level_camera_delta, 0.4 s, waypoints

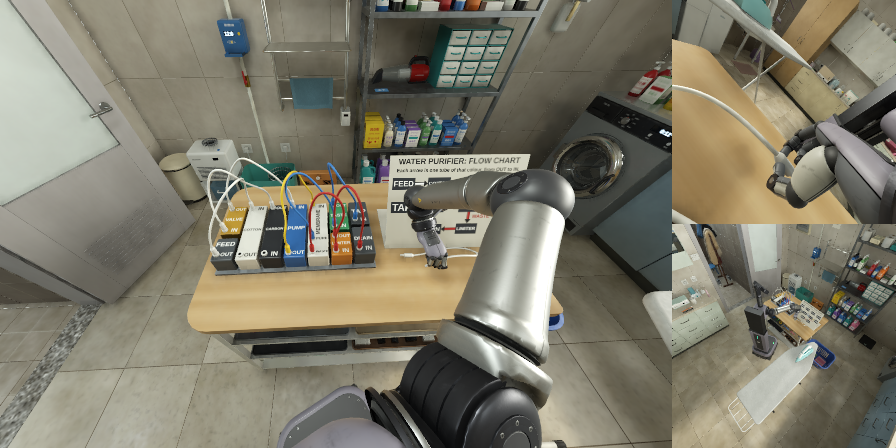R 285 560 349, 18 98 -11, 22 -15 -96, 2, tips 14 28 90, 16 48 92, 6 38 53, -8 36 47. Base. Head -28 48. Camera 1384, 0 74 67, 100 0 0

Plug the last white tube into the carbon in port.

R550462485503472451498t502516491i503484489m500500500r500500500 B500500500 E501500
